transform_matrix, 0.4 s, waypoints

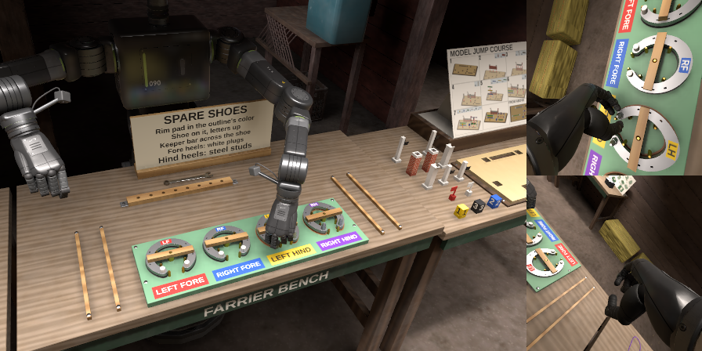R 524 -357 301, 0 1 -100, 94 35 0, 10, tips 17 29 106, 17 65 108, 7 43 74, -10 40 66, -22 39 59. L 584 166 59, -27 26 -93, -67 64 37, 18, tips 15 -30 124, 24 -64 125, 6 -63 125, -10 -41 65, -21 -39 59. Base. Camera 1366 -294 920, -72 37 -59, 41 91 7
right matrix: -0.345 0.938 -0.002 0.524 0.938 0.345 0.007 -0.357 0.007 0.001 -1.000 0.301; gripper: 0.010; thumb: 0.017 0.029 0.106; index: 0.017 0.065 0.108; middle: 0.007 0.043 0.074; ring: -0.010 0.040 0.066; little: -0.022 0.039 0.059
left matrix: -0.693 -0.669 -0.269 0.584 -0.721 0.642 0.261 0.166 -0.002 0.375 -0.927 0.059; gripper: 0.018; thumb: 0.015 -0.030 0.124; index: 0.024 -0.064 0.125; middle: 0.006 -0.063 0.125; ring: -0.010 -0.041 0.065; little: -0.021 -0.039 0.059
base: 0.000 0.000 0.000

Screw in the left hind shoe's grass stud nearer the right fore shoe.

right matrix: -0.345 0.938 -0.002 0.524 0.938 0.345 0.006 -0.357 0.007 0.001 -1.000 0.301; ring: -0.010 0.041 0.066; little: -0.021 0.039 0.059
left matrix: 0.196 -0.908 -0.370 0.583 -0.981 -0.183 -0.070 0.168 -0.004 0.377 -0.926 0.058; index: 0.024 -0.064 0.126; middle: 0.006 -0.064 0.125; ring: -0.010 -0.040 0.066; little: -0.021 -0.040 0.058
